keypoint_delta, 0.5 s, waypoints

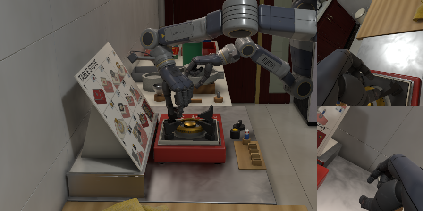R 111 458 1529, -47 88 -8, -88 -46 13, 16, tips 16 26 125, 16 69 125, 6 44 74, -10 40 66, -21 39 60. L 35 451 1198, 1 100 -4, -59 4 81, 10, tips 15 -30 125, 15 -64 126, 6 -44 72, -10 -41 65, -22 -40 58. Base. Camera 605, -1 34 94, 100 3 0

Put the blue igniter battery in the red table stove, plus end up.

R527509466495495487517509489t500506498i501493499m500500499r500500500l500501499 L557490483486499509466501499t500500500i500500500m500500502r500501501l501501501 B500501500
